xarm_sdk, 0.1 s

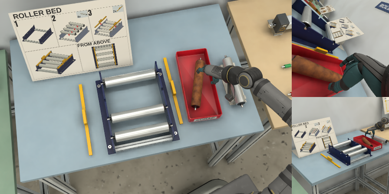R 557 -142 84, 22 4 -98, 87 44 21, 37, tips 12 5 104, 12 73 105, 5 36 62. Camera 167 343 1284, 33 -19 -93, -48 -88 1
arm.set_servo_cartesian([557.0, -142.1, 84.4, 167.7, 3.6, 116.1])
arm.set_gripper_position(394)
arm.move_thumb(12.2, 4.6, 104.5)
arm.move_index(12.1, 72.8, 104.9)
arm.move_middle(5.2, 36.3, 62.0)

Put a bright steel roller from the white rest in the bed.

arm.set_servo_cartesian([552.3, -151.0, 89.5, 166.5, 4.9, 102.6])
arm.set_gripper_position(390)
arm.move_thumb(12.3, 5.5, 104.5)
arm.move_index(12.1, 72.7, 104.9)
arm.move_middle(5.2, 36.2, 61.8)
